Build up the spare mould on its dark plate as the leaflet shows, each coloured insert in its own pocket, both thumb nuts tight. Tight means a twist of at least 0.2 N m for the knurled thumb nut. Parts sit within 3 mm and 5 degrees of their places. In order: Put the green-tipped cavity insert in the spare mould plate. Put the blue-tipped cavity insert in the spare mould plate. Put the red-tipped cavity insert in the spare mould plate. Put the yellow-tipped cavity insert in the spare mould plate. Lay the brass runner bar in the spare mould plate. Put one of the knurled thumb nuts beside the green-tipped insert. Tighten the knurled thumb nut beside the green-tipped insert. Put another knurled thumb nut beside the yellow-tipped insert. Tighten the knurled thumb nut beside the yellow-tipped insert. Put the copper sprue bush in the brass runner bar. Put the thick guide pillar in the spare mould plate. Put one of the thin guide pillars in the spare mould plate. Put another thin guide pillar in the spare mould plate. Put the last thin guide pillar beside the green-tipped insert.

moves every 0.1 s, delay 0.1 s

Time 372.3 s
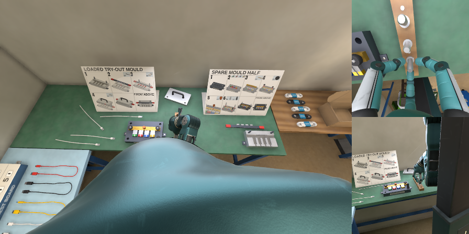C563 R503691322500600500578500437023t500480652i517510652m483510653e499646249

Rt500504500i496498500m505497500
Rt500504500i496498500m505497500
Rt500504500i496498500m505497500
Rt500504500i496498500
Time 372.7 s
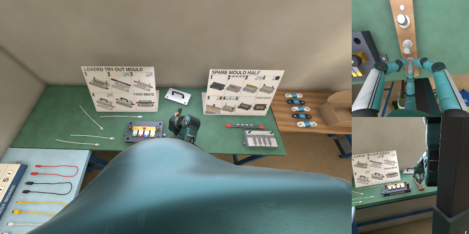C563 R503691322500600500578500437011t500485653i513507653m489506653e499646249

Rt500500501i496497500m501500499
Rt500507496i490494494m511493493
Rt500515491i481489487m521488486
Rt500517490i480489485m522487485
Ri480488486m522487485
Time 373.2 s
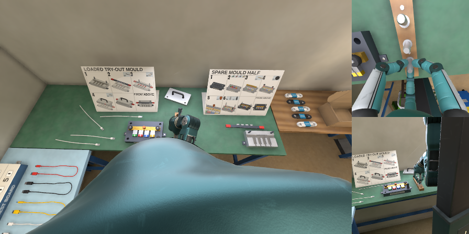C563 R503691322500600500578500437008t500487652i511506652m490506652e499646248

Rt500517491i479488486
R500497500i479488485m522487484
R500494500
R500491501
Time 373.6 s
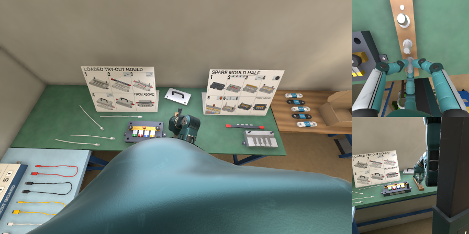C563 R503691322500600500578500437008t500487652i511506652m491505652e499646249

R500490500
R500489500
R500489500t500520488i476486482m525485481
R500492500t500522486i474485479m527484478
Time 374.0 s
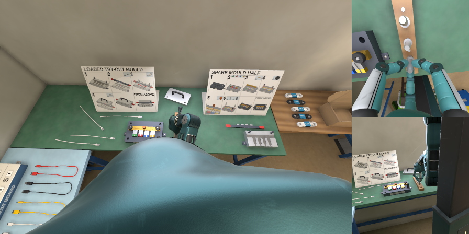C563 R503687322500600500578500437008t500487652i511506652m491505652e499646250

Rt500524485i471483476m530482475
R500499500
hold
Rm529482476
hold
R500499500
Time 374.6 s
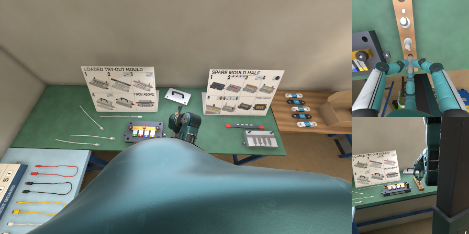C563 R503685322500600500578500437007t500487651i510506651m491505652e499646250

R499495500500499500500
R498491500500498500500
R493485502501496500500
R486482504502493500500
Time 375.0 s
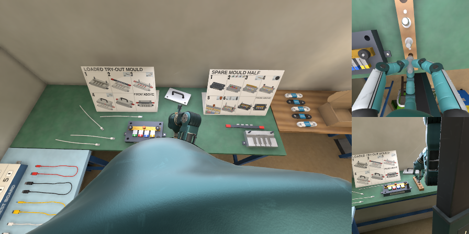C563 R501681323500600501580501440007t500487651i510506651m491505652e499646251

R475482506505489500500
R468486507507486500500
R465490507509484500500
R467493507510484501500
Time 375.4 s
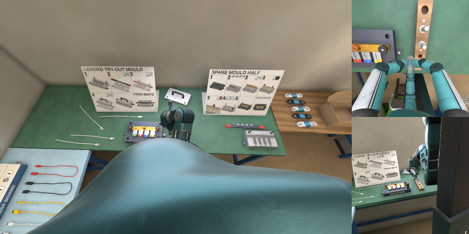C563 R490676325500600510589505455007t500487651i510506651m491505652e499646252

R469496507510484501500
R470498507510484501500
R470499506510483501500
R471499507509483501500
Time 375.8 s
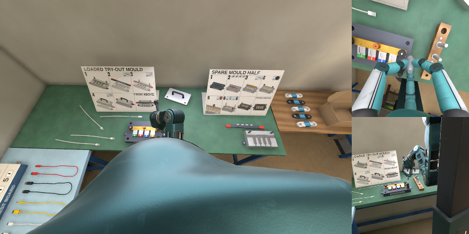C563 R478675329495597523597510478007t500487651i510506651m491505652e498646250

R470499507507482501500
R469499508505482500500m529482476
R468499508503481498500m529482476
R468499509501481497500i472483476m529482476
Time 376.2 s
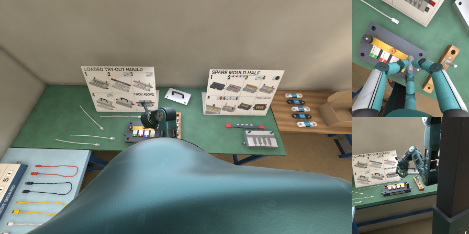C563 R463674332489595529599509508007t500487651i510506651m491505652e496646255

R469499509497482496500i472483476m529482476
R469499508495483495500i472483476m529482476
R470499508493483494500i472483476m529482476
R470499508492484494500i472483476m528482476
